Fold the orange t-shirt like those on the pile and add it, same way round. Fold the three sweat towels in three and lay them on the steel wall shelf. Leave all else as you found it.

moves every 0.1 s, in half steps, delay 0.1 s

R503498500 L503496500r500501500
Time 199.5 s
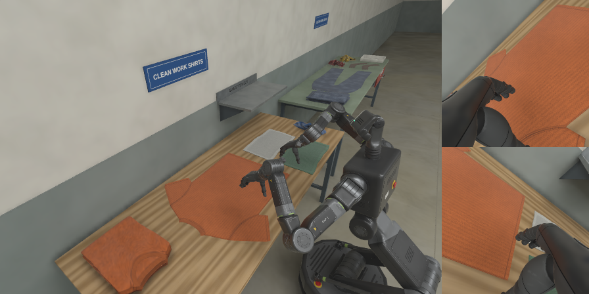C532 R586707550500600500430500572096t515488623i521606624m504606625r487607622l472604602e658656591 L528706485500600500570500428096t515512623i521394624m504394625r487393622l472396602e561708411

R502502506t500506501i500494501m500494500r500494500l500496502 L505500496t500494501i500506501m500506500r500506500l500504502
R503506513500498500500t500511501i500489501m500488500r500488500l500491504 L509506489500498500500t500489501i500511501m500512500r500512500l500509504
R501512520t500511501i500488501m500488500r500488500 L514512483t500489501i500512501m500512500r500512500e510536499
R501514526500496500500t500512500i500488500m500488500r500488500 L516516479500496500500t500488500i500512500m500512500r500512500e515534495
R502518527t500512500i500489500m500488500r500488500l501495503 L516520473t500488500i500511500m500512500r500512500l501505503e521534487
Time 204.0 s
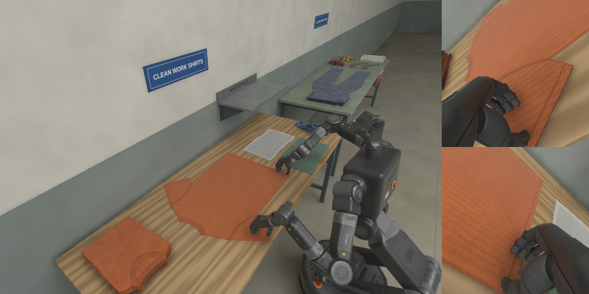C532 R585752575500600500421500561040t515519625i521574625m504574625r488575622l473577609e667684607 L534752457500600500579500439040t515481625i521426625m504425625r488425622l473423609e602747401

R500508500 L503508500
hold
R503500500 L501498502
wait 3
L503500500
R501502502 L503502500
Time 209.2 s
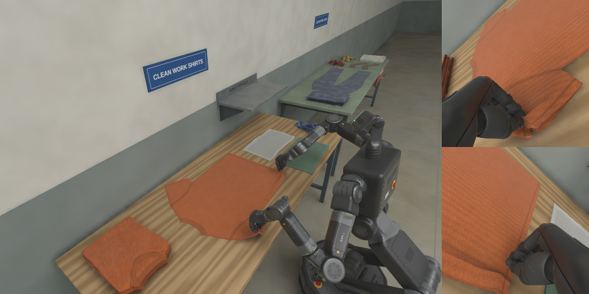C532 R582748577500600500421500561000t513548622i521551626m504549624r488547622l473549609e666683606 L529745460500600500579500439000t514458625i522449626m503450625r488453622l473451609e593742402

R498488501 L497484505
hold
Rt502510495i500491496m500498498
R503498500t501506496i500493497m499499499
Rt501502498i500495499m499500500
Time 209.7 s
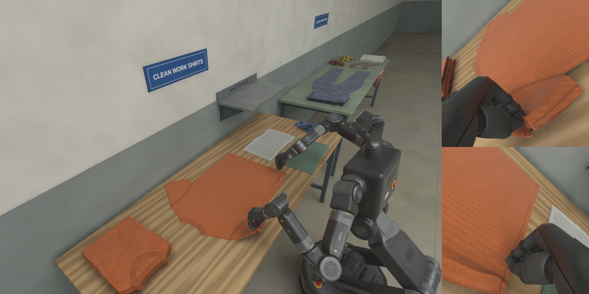C532 R581746578500600500421500561000t514547623i521553626m504549625r488551622l473553609e666682606 L528742461500600500579500439000t514458625i522449626m503450625r488453622l473451609e590740402

Rt500499499i500497499m499501500
Rt500492501i501504501m499508502r499507501l498507501
R502500499t499476503i501521503m498523504r499518501l498520502
Rt500467502i500532502m498531503r500529500l500528500
R499500498t500469500i499527499m501528499r501523499l501524499
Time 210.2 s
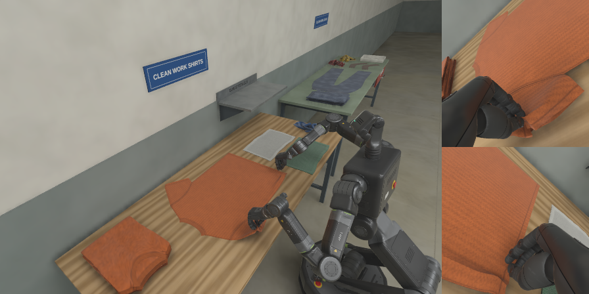C532 R581746578500600500421500561004t514539623i524557627m502558627r487558623l471560611e666682606 L528742461500600500579500439000t514458625i522449626m503450625r488453622l473451609e590740402

R499500498i498517498m502515497r501513499l501514498
R499500498t500492499i498506498m502506498r500508499l501508499
R499500498501500502500t500498500i499502499
hold
R500500497t501500501
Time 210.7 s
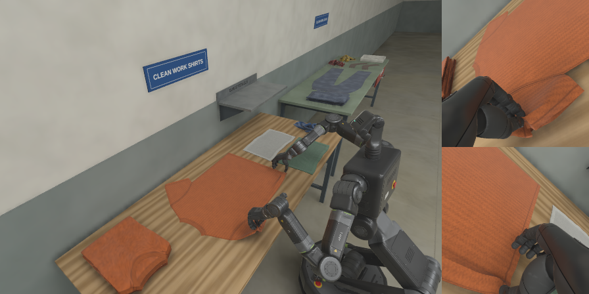C532 R580747577499600500421499561061t514508624i522585626m503585626r487583622l472587609e665682606 L528743461500600500579500439000t514458625i522449626m503450625r488453622l473451609e590740402

R499500498t501501500i499499499m501500499
R499500498t501501500
R499500498501500502500
R499500498
hold
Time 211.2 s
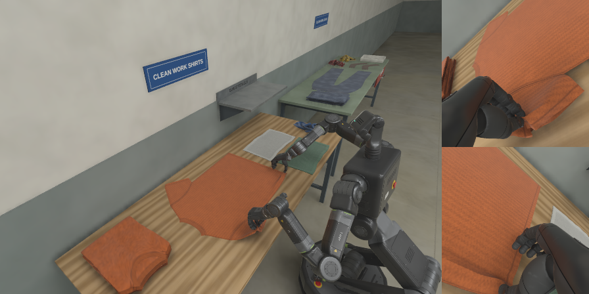C532 R580747577499600501421499561060t515509624i521584625m504584625r487585622l472587609e664682605 L528743461500600500579500439000t514458625i522449626m503450625r488453622l473451609e590740402

R500498497
R500500497
R502502499
R501506502
R503510500
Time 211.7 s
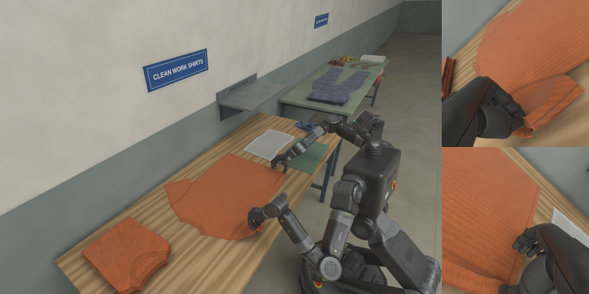C532 R579748576499600501421498561060t515509624i521584625m504585625r487585622l473587609e664683605 L528743461500600500579500439000t514458625i522449626m503450625r488453622l473451609e590740402

R503512500
R503514500
R503514500
R503514500
R503512500
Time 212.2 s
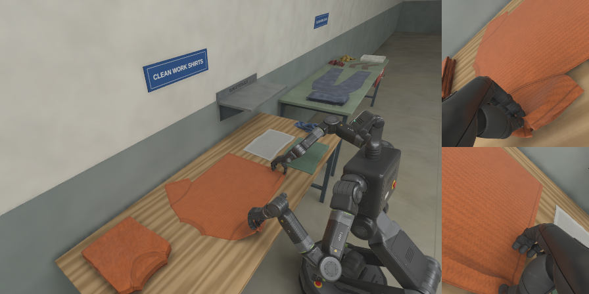C532 R579752576499600501421498561060t515509624i521584625m504585625r487585622l473587609e663685605 L528743461500600500579500439000t514458625i522449626m503450625r488453622l473451609e590740402

R501512502
R501508502
R503504500
hold
hold
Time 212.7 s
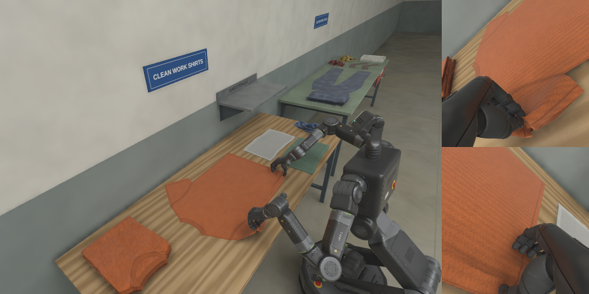C532 R579754576499600501421498561060t515509624i521584625m504585625r487585622l473587609e663686605 L528743461500600500579500439000t514458625i522449626m503450625r488453622l473451609e590740402

Rt500500501
hold
Rt500502500i500498500m500499500r500498500l500499500
Rt500505500i500495500m500495500r500495500l500495500
R501500502
Rt500505500i500495500r500495500l500496500
Ri500495500m500496500r500495500l500496500
Rt500504500i500495500m500496500r500495500l500496500
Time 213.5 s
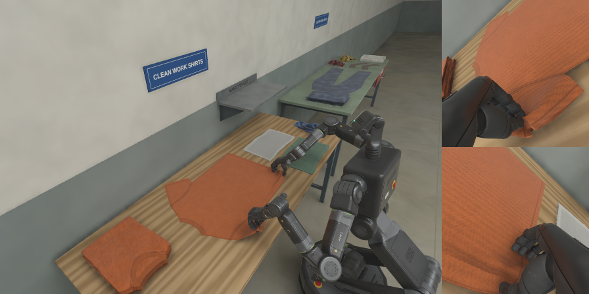C532 R579754576499600501421499561052t515513624i521579625m504580625r487580622l473582609e663686605 L528743461500600500579500439000t514458625i522449626m503450625r488453622l473451609e590740402

Rt500504500i500495500m500496500r500495500l500496500
Rt500504500i500496500m500496500r500495500l500496500
Rt500505500i500496500m500496500r500495500l500496500
Rt500505500i500496500m500496500r500495500l500496500
Rt500505500i500496500m500496500r500495500l500496500
